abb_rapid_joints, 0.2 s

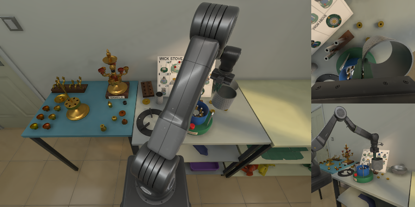R joints 31 50 67 0 63 5, 538 -366 1001, 0 -1 -100, -58 -81 0, 3. Torso joints 535. Base. Head 0 48. Camera -89 -2 1575, 67 0 -75, 0 -100 0
MoveAbsJ [31.1,49.7,67.0,-0.2,63.0,4.7], vmax, fine, tool0;
g_MoveTo 2.7;
Set_torso [535.0];
Set_base [0.0,0.0,0.0];
Set_head [0.1,48.1];

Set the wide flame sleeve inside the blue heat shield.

MoveAbsJ [27.6,43.9,74.0,-0.3,61.9,8.6], vmax, fine, tool0;
g_MoveTo 0.3;
Set_base [0.0,-0.1,0.0];
